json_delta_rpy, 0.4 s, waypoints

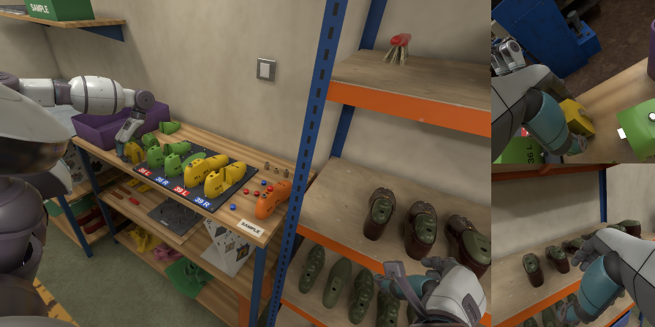R 689 -281 1082, 39 58 -72, 90 -38 19, 80, tips 21 8 153, 30 108 155, 6 108 154. L 382 738 889, 11 5 -99, 89 44 12, 59, tips 22 -17 153, 29 -95 154, 6 -98 154. Base. Camera 268 -335 1514, 47 68 -57, 84 -54 4

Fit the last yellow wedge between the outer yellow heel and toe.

{"right": {"position": {"x": 0.0, "y": 0.8, "z": -0.4}, "thumb": {"thumb_x": 0.3, "thumb_y": -0.2, "thumb_z": 0.0}, "index": {"index_x": 0.0, "index_y": 0.2, "index_z": 0.0}, "middle": {"middle_x": 0.0, "middle_y": 0.1, "middle_z": 0.0}}, "left": {"position": {"x": 0.6, "y": 0.2, "z": 0.9}, "grip": 0.34, "thumb": {"thumb_x": 6.1, "thumb_y": -58.0, "thumb_z": -20.3}, "index": {"index_x": 0.2, "index_y": 37.5, "index_z": -11.0}, "middle": {"middle_x": 0.7, "middle_y": 23.0, "middle_z": -6.1}}, "base": {"forward": 0.1, "left": -0.1, "turn_left": 0.0}}
